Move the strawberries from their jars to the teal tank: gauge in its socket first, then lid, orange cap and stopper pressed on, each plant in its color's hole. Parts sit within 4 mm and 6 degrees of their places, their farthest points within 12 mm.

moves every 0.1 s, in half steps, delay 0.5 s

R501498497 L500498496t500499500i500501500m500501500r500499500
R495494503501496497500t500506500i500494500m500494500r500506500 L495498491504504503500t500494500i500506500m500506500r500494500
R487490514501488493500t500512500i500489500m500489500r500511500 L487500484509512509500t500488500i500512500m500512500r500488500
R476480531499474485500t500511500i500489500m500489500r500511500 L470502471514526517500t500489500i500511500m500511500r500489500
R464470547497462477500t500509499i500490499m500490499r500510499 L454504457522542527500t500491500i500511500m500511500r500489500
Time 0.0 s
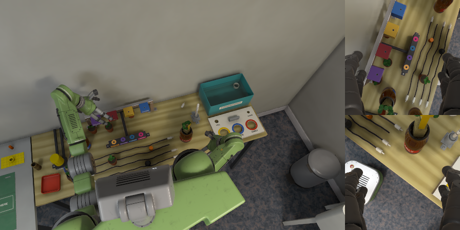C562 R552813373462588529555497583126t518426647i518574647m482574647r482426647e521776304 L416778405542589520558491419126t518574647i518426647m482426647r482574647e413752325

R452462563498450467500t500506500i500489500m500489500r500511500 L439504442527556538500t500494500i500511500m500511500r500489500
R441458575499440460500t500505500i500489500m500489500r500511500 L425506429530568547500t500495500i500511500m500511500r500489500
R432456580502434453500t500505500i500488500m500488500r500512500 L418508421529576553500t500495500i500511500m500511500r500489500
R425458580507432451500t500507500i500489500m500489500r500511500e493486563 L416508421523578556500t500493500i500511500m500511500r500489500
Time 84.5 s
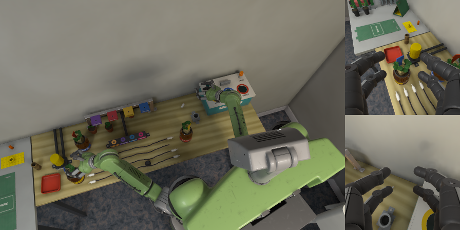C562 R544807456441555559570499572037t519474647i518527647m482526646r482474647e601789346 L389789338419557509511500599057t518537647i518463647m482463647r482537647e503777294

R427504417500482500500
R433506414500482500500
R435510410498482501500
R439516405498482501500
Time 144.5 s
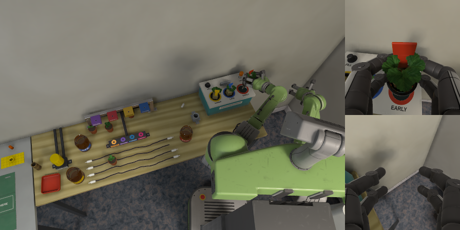C562 R687789448520564574596502472054t519465647i518535647m482535647r482465647e654778333 L620795475464547580591501541007t518513644i518490643m482479646r482522646e591762367

L494514501502500499500
L492528502
L494544501
L496554500
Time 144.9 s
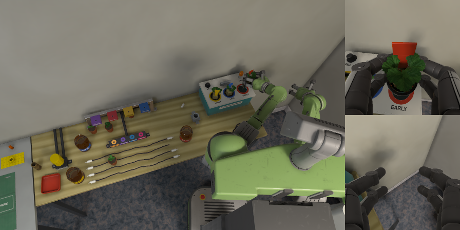C562 R687789448520564574596502472054t519465647i518535647m482535647r482465647e654778333 L620794475464547580591501541007t518513644i518490643m482479646r482522646e591762367

L497560499
L498562496
L498556496
L498546496
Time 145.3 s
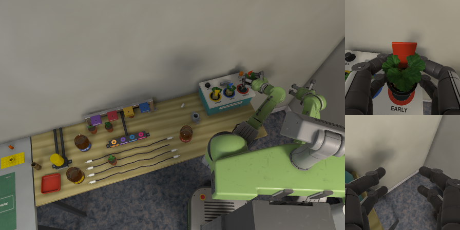C562 R687789448520564574596502472054t519465647i518535647m482535647r482465647e654778333 L619799476464547581591500541007t518513644i518490643m482479646r482522646e591764367

L498532496
L498520496
L499508498
hold
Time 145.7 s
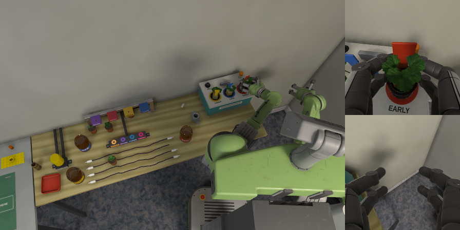C562 R688789448520564574596502472054t519465647i518535647m482535647r482465647e654778333 L619811476464547581591500541007t518513644i518490643m482479646r482522646e592766368

hold
Li500501499m500509497r500490497
Li500501500m500503499r500497499
Lt500501500i500499500m500499500r500501500
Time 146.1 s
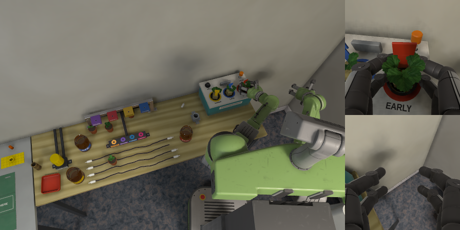C562 R687789448520564574596502472054t519465647i518535647m482535647r482465647e654778333 L619818476464547581591500541007t518513644i518490643m482479646r482522646e593767369

Lt500502500i500499500m500499500r500501500
Lt500502500i500498500m500498500r500502500
Lt500503500i500497500m500498500r500502500
Lt500507501i500492501m500495500r500505500
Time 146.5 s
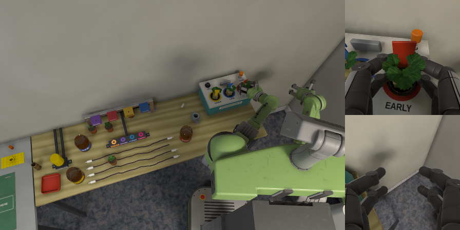C562 R687789448520564574596502472054t519465647i518535647m482535647r482465647e654778333 L619819476464547581591500541008t518513644i518489643m482479646r482522646e593767369

Lt500514502i500483502m500489500r500511500
Lt500516502i500482502m500489500r500510500
Li500486501m500494500r500506500
Lt500506501i500492501
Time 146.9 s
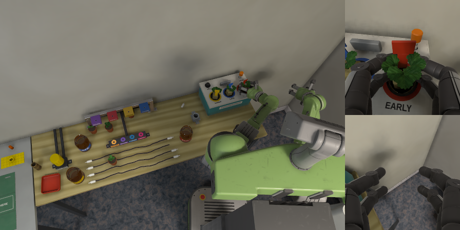C562 R688789448520564574596502472054t519465647i518535647m482535647r482465647e654778333 L619819476464547581591500541011t518515644i518488644m482477646r482524646e593767369

hold
Lm500499500
L499498494t500501500
L500498488
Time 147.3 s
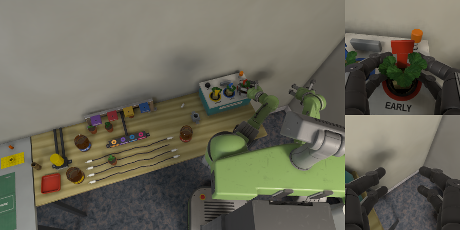C562 R687789448520564574596502472054t519465647i518535647m482535647r482465647e654778333 L619819476464547581591500541039t518528646i518473645m482468646r482533646e593767369

L506496478
L510494467
L516486457
L517478447
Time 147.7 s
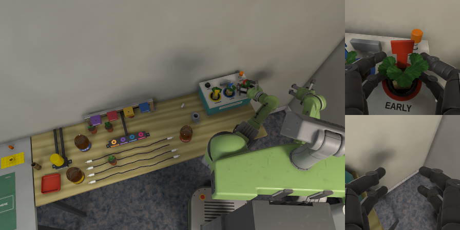C562 R687789448520564574596502472054t519465647i518535647m482535647r482465647e654778333 L619819476464547581591500541052t518534647i518466646m482466646r482535646e593767369

L513462445
L504446445
L492430452
L479420457
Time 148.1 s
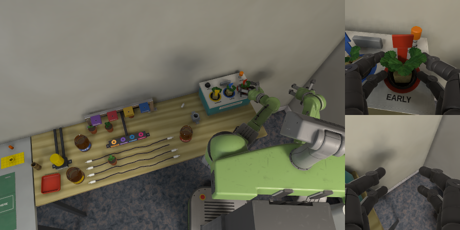C562 R688789448520564574596502472054t519465647i518535647m482535647r482465647e654778333 L621818472464547581591500540053t518535647i518466646m482465646r482535646e592769367

L472422465
L473430471
L480448479
L486466487
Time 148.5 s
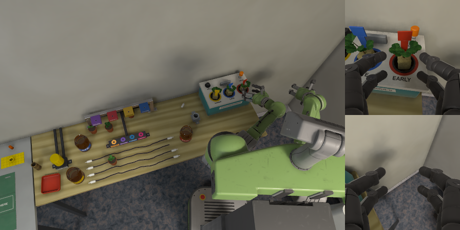C562 R688789448520564574596502472054t519465647i518535647m482535647r482465647e654778333 L624811461465547581592500540053t518535647i518466646m482465646r482535646e590771358

L492482493
hold
hold
hold
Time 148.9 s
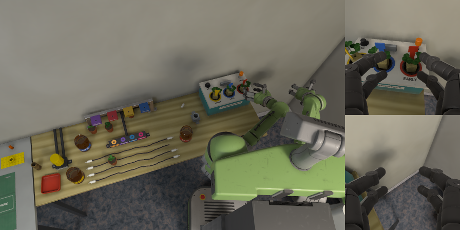C562 R687789448520564574596502472054t519465647i518535647m482535647r482465647e654778333 L619796454465547581592500540053t518535647i518466646m482465646r482535646e584771351

hold
hold
hold
L496500497
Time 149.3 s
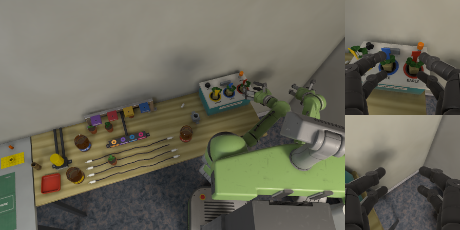C562 R688789448520564574596502472054t519465647i518535647m482535647r482465647e654778334 L618791452464547581592500540053t518535647i518466646m482465646r482535646e583770350

hold
hold
hold
hold
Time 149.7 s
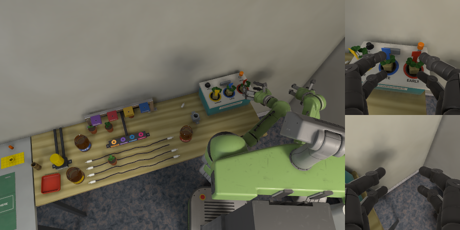C562 R687789448520564574596502472054t519465647i518535647m482535647r482465647e654778333 L618791452464547581591500541053t518535647i518466646m482465646r482535646e583770350

hold
hold
hold
hold
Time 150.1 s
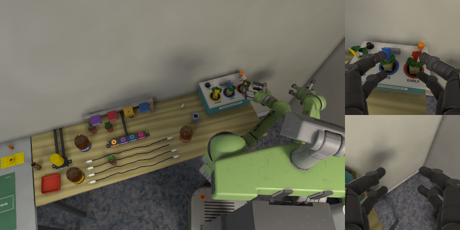C562 R687789448520564574596502472054t519465647i518535647m482535647r482465647e654778333 L618792452464547581591500541053t518535647i518466646m482465646r482535646e583770350

hold
hold
hold
hold
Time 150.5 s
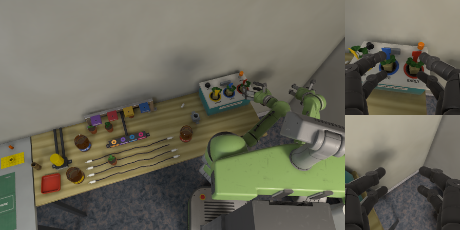C562 R687789448520564574596502472054t519465647i518535647m482535647r482465647e654778333 L618792452464547581591500541053t518535647i518466646m482465646r482535646e583770350

hold
hold
hold
hold
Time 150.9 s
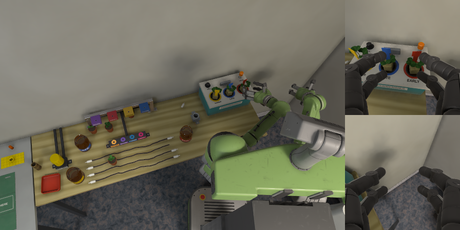C562 R687789448520564574596502472054t519465647i518535647m482535647r482465647e654778333 L618792452464547581591500541053t518535647i518466646m482465646r482535646e583770350

hold
hold
hold
hold
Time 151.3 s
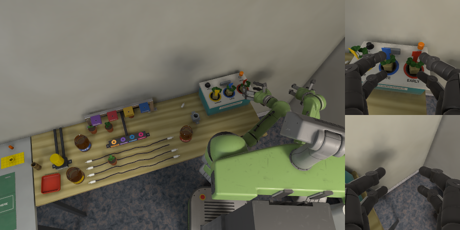C562 R687789448520564574596502472054t519465647i518535647m482535647r482465647e654778333 L618792452464547581591500541053t518535647i518466646m482465646r482535646e583770350

done
